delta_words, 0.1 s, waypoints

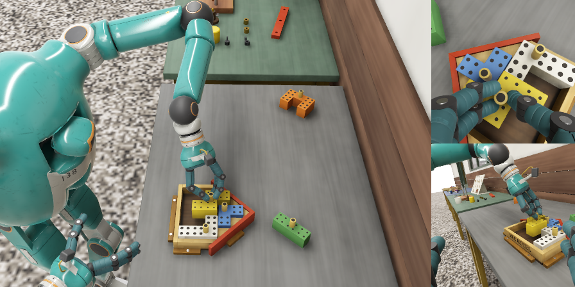R -241 872 578, 51 7 86, 86 6 -51, 126, tips 0 -75 146, 12 74 147, -12 74 147. L -15 943 750, 27 86 -43, -89 5 -46, 6, tips 0 11 145, 12 -11 146, -12 -12 146. Base. Camera 1033, 0 71 70, 100 0 0

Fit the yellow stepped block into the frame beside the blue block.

R right 0 tipaway 0 L down 1 away 1 tipright 1 close 6t500489496i500508497m500509496 B500500500
